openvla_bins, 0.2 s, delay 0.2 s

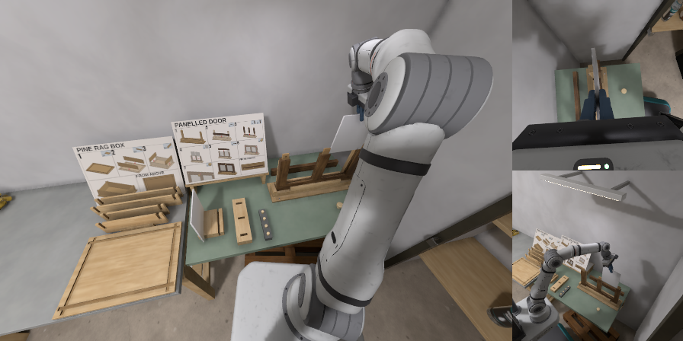R 402 -206 650, 41 56 72, 20 72 -67, 6. Base. Camera 766, 0 -68 -73

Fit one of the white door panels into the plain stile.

128 128 129 128 128 128 0 128 128 128
